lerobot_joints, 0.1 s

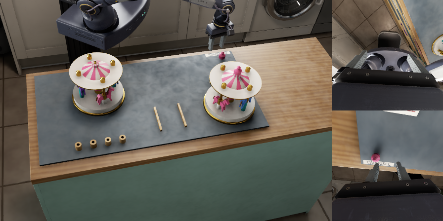R joints -11 61 13 62 -33 69 73, 591 -39 86, -1 0 -100, -63 -78 1, 46. L joints -54 9 -6 84 -13 102 46, 304 56 423, 0 0 -100, 0 -100 0, 110. Torso joints 583. Base. Camera 919 -1418 1276, -24 60 -76, 90 42 6
{"right_j1.pos": -11.5, "right_j2.pos": 61.4, "right_j3.pos": 13.2, "right_j4.pos": 61.8, "right_j5.pos": -33.1, "right_j6.pos": 68.8, "right_j7.pos": 73.0, "right_grip.pos": 42, "left_j1.pos": -53.9, "left_j2.pos": 8.9, "left_j3.pos": -6.5, "left_j4.pos": 84.0, "left_j5.pos": -12.8, "left_j6.pos": 101.9, "left_j7.pos": 46.3, "left_grip.pos": 100, "t1.pos": 583.5, "forward.pos": 0.0, "left.pos": 0.0, "turn_left.pos": 0.0}

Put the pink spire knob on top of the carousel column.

{"right_j1.pos": -13.0, "right_j2.pos": 68.2, "right_j3.pos": 14.2, "right_j4.pos": 51.3, "right_j5.pos": -33.8, "right_j6.pos": 71.8, "right_j7.pos": 65.9, "right_grip.pos": 42, "left_j1.pos": -53.9, "left_j2.pos": 8.8, "left_j3.pos": -6.4, "left_j4.pos": 84.1, "left_j5.pos": -12.7, "left_j6.pos": 101.9, "left_j7.pos": 46.4, "left_grip.pos": 100, "t1.pos": 583.6, "forward.pos": 0.0, "left.pos": -0.1, "turn_left.pos": 0.0}
